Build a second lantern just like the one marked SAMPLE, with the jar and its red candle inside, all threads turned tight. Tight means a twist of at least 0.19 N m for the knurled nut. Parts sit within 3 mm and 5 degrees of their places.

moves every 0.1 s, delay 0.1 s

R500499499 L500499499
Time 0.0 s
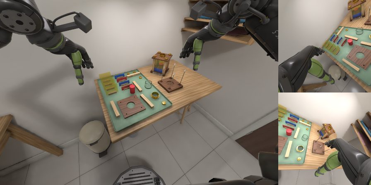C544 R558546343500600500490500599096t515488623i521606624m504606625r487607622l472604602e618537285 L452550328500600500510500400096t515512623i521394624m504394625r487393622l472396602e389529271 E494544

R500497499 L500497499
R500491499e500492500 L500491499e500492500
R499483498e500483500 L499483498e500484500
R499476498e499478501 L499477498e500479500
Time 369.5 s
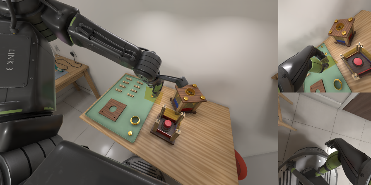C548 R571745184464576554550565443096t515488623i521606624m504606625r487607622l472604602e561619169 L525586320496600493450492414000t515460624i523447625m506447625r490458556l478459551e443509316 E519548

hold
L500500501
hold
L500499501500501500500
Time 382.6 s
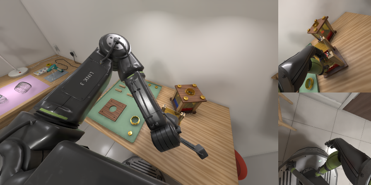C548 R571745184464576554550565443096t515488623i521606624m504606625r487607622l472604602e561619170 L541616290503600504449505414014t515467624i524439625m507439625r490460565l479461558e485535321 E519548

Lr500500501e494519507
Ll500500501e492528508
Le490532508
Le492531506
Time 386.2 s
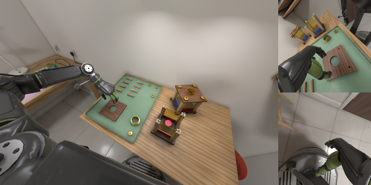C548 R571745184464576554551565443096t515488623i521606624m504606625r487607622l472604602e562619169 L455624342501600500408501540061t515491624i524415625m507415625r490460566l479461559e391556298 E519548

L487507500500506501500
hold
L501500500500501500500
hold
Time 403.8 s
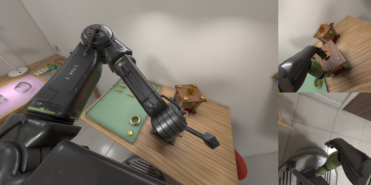C548 R571746184464576554550565443096t515488623i521606624m504606625r487607622l472604602e561619169 L539599293502600502448503415053t515487625i524420625m507419626r490460566l479461560e474529323 E519548

L489489510499518500500t500496500i500505500m500506500e460495504
L489494510499519500500t500496500
L489495509499519500500t500496500
L489495509500519500500t500496499i499503499m500502499
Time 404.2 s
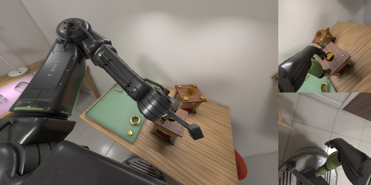C548 R571746184464576554550565443096t515488623i521606624m504606625r487607622l472604602e561619170 L535594296502600502428502431040t516482625i524427625m507427626r490460566l479461560e458527325 E519548

L488496508500518500500t500490498i499506499m500505498r500500498l500499498
L487497507500518500500t499499500i499500500m500499500r499500500l501500500
L487498506499519500500i500498501r500500501l500500501
L486499505499519500500l500500501
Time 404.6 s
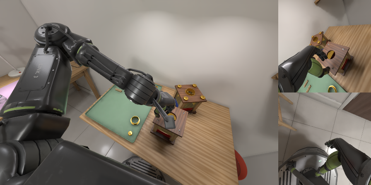C548 R571746184464576554550565443096t515488623i521606624m504606625r487607622l472604602e561619170 L530592300502600501411502454029t515474623i523431625m507431624r490460565l479461558e441529325 E519548

L485500505500519500500e470503492
L485501504500519500500t500501500
L485503503500519500500
L483505502500519501500
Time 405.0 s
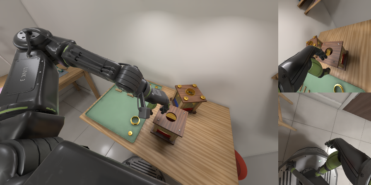C548 R571746184464576554551565443096t515488623i521606624m504606625r487607622l472604602e562619170 L524592301502600500402502481036t515478624i523428626m507427625r490459566l479461560e428532322 E519548

L482507501500519501500
L482509500500519500500
L481511499500519500500
L481513498500519501500
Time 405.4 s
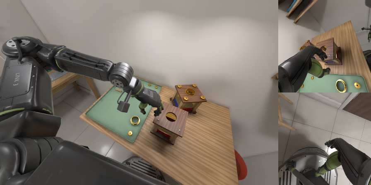C548 R571746184464576554550565443096t515488623i521606624m504606625r487607622l472604602e562619170 L516595301501600500400501509036t515478624i523428626m507427625r490459566l479461560e418537319 E519548

L481515497500519501500
L480519496500520500500
L480524494500519500500
L479529493500519500500
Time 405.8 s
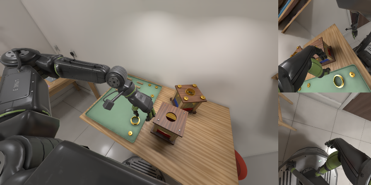C548 R571746184464576554550565443096t515488623i521606624m504606625r487607622l472604602e562619170 L508602300501600499407501537036t515478624i523428626m507427625r490459566l479461560e412544317 E519548

L479534492500519500500e494516497
L479537491500519500500
L479537490501520500500
L482533491501517500500
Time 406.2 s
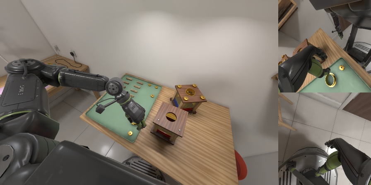C548 R571746184464576554550565443096t515488623i521606624m504606625r487607622l472604602e562619170 L498617296501600499422501562036t515478624i523428626m507427625r490459566l479461560e409552315 E519548

L486525494500513501500
L492515496500508501500
L497506498
L500501500500501500500
